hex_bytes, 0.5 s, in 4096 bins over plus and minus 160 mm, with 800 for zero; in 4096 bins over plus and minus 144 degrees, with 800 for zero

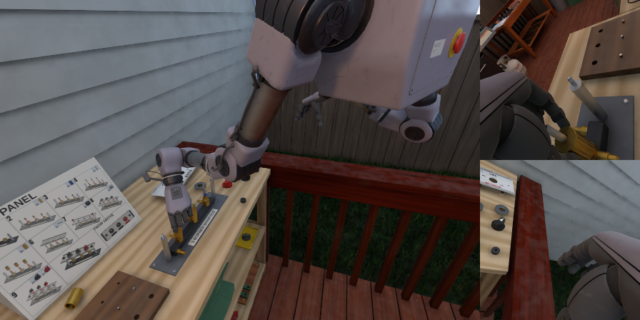R 285 400 1038, 0 100 0, -64 0 77, 96, tips 15 -12 123, 26 105 124, 5 106 125, -16 106 122, -40 102 103. L -233 585 615, 1 100 0, -32 1 95, 15, tips 15 -24 125, 22 -65 126, 5 -44 74, -11 -40 66, -27 -38 59. Base. Camera 686, -2 49 87, 100 4 0

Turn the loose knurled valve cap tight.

80080080080080080000080080080080080080080080080080080080080080080081C7E4810802807A40FFD8246EC7917F19037798008007C17FF7FF7C78018037CD800800800
